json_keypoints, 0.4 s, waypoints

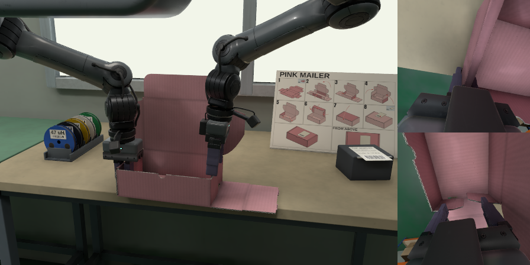R 415 -115 935, 0 9 -100, 100 2 0, 80. L 387 125 870, 0 0 -100, 1 -100 0, 14. Base. Camera -471 -266 1285, 94 21 -28, 21 -98 0
{"right": {"points": [414.6, -125.2, 1054.7, 365.0, -116.1, 935.0, 464.7, -113.7, 935.4]}, "left": {"points": [386.6, 124.7, 990.4, 387.1, 108.4, 870.3, 386.7, 142.2, 870.5]}, "base": [0.0, 0.0, 0.000]}

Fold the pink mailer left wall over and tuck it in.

{"right": {"points": [411.5, -125.7, 1049.3, 361.9, -116.6, 929.5, 461.9, -114.4, 930.0]}, "left": {"points": [383.9, 125.2, 979.2, 384.6, 111.3, 859.1, 383.9, 140.4, 859.3]}, "base": [0.0, -0.1, 0.000]}
